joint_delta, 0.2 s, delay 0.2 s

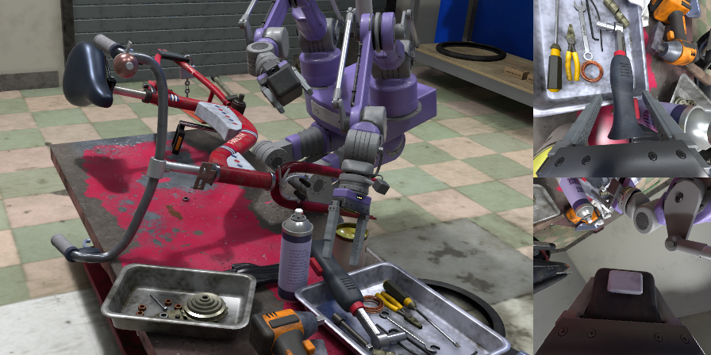R joints -40 46 97 85 32 -67, 546 480 376, 28 95 -12, -79 30 54, 62. L joints 41 55 109 12 46 -131, 567 702 98, 43 34 -84, 90 -5 44, 74. Torso joints 23. Camera 1435 1598 815, -54 -74 -40, -82 57 6

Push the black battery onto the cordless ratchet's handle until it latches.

R500499499499500500490 L495595472500496506500
